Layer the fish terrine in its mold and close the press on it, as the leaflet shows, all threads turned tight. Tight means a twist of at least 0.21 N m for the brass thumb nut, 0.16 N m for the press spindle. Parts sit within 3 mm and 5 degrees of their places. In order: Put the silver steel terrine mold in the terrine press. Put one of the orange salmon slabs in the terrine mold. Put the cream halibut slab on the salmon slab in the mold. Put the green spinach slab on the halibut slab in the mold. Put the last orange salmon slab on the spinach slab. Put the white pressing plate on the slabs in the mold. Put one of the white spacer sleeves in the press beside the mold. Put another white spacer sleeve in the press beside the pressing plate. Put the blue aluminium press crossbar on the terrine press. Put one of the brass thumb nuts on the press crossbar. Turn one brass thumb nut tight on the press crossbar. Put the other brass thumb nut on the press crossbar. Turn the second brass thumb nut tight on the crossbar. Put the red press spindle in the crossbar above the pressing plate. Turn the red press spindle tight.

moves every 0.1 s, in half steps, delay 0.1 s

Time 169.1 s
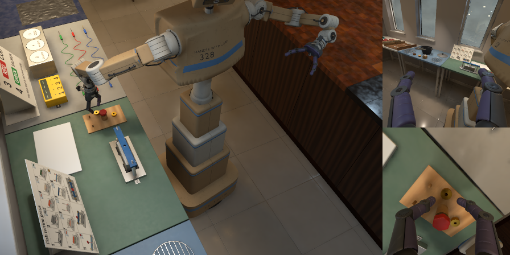C551 R378866577500600500539500592043t500470646i500530647e407768543 L639770568431514429427481566126t500575646i500426647e649767657

hold
hold
R500510500500496500500
R500522500500492500500
R500532500500492500500
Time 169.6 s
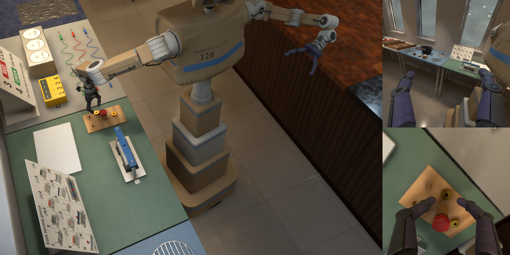C551 R378868577500600500537500593043t500470646i500530647e407768543 L639770568431514429427481566126t500575646i500426647e649767657

R502534501500494500500
R500528500
R500522500
R500512500
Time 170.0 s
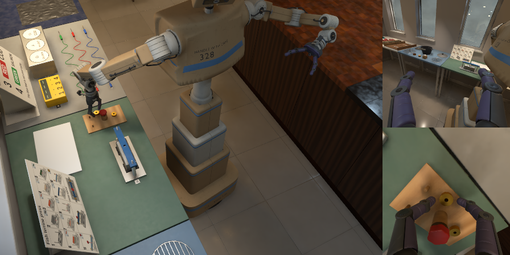C551 R378874577500600500534500594043t500470646i500530647e409772547 L639769568431514429427481566126t500575646i500426647e649767657

hold
hold
hold
Rt500505500i500495500
hold
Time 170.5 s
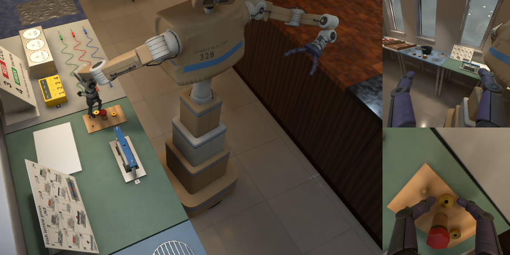C551 R378876577500600500534500594043t500470646i500530647e409773548 L639769568431514429427481566126t500575646i500426647e649767657

Rt500505500i500495500
Rt500505500i500495500
Rt500505500i500495500
Rt500505500i500495500
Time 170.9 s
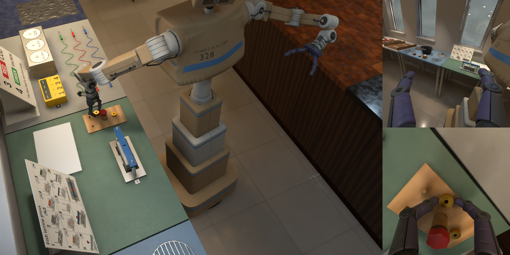C551 R378876577500600500534500594029t500477646i500523647e409773548 L639769568431514429427481566126t500575646i500426647e649767657

Rt500501500i500499500
Rt500506498i500491497
Rt500511496i500484494
Rt500515494i500479492
hold
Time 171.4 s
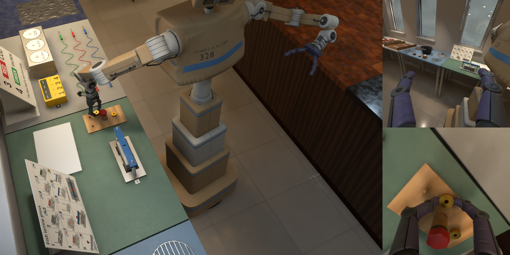C551 R378876577500600500534500594025t500479646i500521646e409773548 L639770568431514429427481566126t500575646i500426647e649767657

Ri500479492
Rt500509497i500485495
Rt500506498i500491497
hold
hold
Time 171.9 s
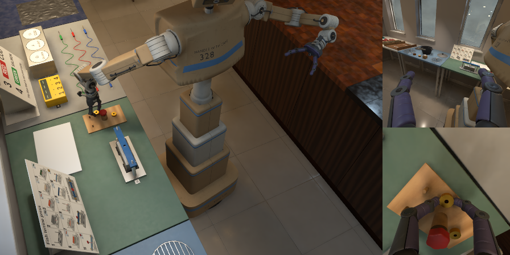C551 R378876577500600500534500594025t500480646i500521646e409773548 L639769568431514429427481566126t500575646i500426647e649767657

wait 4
R500492500
R500480500
R500470500
R500466500
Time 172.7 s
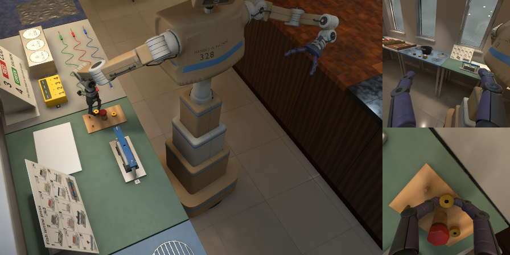C551 R378873577500600500534500594025t500480646i500521646e409772547 L639769568431514429427481566126t500575646i500426647e649767657

R500474500
R500486500
hold
hold
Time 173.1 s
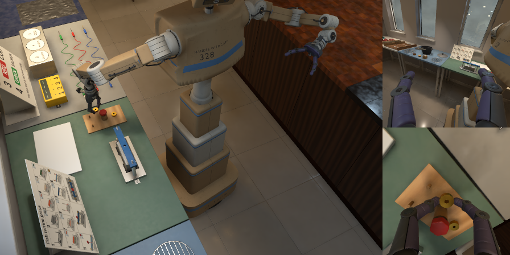C551 R378869577500600500534500594025t500480646i500521646e407769544 L639770568431514429427481566126t500575646i500426647e649767657

hold
R500480500500496500500
R503458497500490500500
R509430487500480500500
R517408475500470500500i500489497
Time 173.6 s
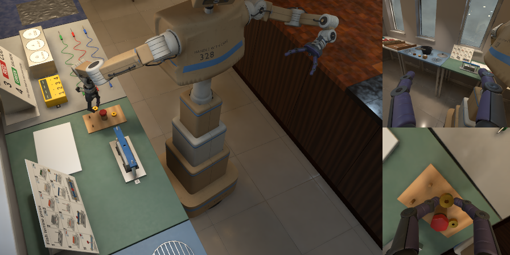C551 R378866577500600500531500595025t500480646i500521646e407767542 L639769568431514429427481566126t500575646i500426647e649767657

R529400454500456500500t500508497i500487496
R542404436500444497500t500510497i500485495
R552416418500434497500t500511496i500483494
R560432409500430497500t500513496i500481493
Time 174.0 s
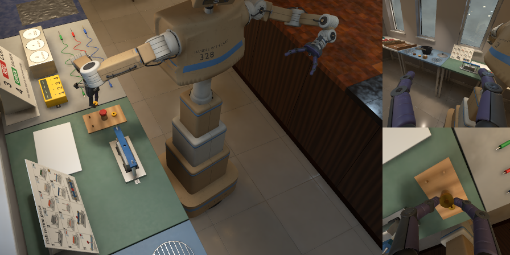C551 R384847568499600500503500600024t500480646i500521646e406756526 L639769568431514429427481566126t500575646i500426647e648767657

R565448403500430497500t500514495i500479492
R567458397501430496500
R570468394501428496500
R571476392500428497500
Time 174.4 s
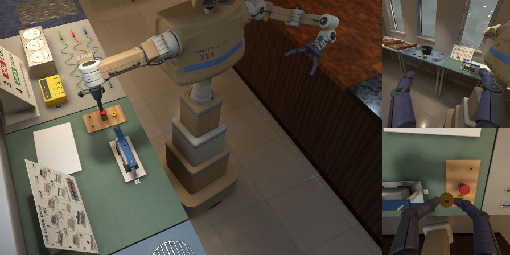C551 R396836549499600500456500590023t500480646i500521646e412736508 L639770568431514429427481566126t500575646i500426647e648767657

R570484394501428498500
R569490395501430498500
R570494394501430498500
R570498394501432498500
